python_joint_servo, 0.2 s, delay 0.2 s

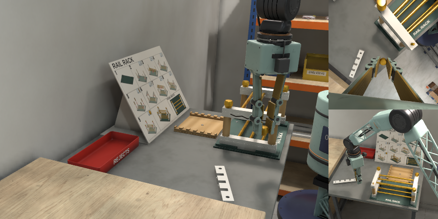R joints 1 32 101 0 48 -60, 782 -11 940, -2 0 -100, -86 50 1, 26. Torso joints 14. Base. Camera 1700 452 1316, -69 -65 -32, -69 72 3
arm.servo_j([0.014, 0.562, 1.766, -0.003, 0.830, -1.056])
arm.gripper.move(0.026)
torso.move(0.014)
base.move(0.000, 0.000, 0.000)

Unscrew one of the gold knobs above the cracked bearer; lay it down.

arm.servo_j([0.006, 0.635, 1.717, 0.002, 0.791, -0.451])
arm.gripper.move(0.015)
